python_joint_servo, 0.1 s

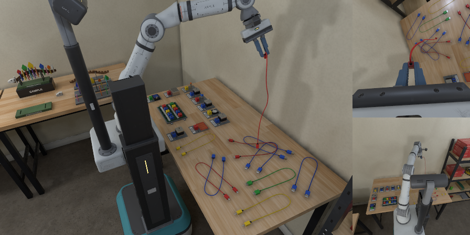R joints 115 24 60 -13 72 -94, -255 -571 521, -37 -29 -89, 26 88 -39, 12. Torso joints 497. Base. Camera -989 101 910, 76 -27 -60, -38 -92 -7
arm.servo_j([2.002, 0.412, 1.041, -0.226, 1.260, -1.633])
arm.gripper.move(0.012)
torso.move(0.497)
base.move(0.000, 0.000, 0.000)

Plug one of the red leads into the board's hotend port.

arm.gripper.move(0.000)
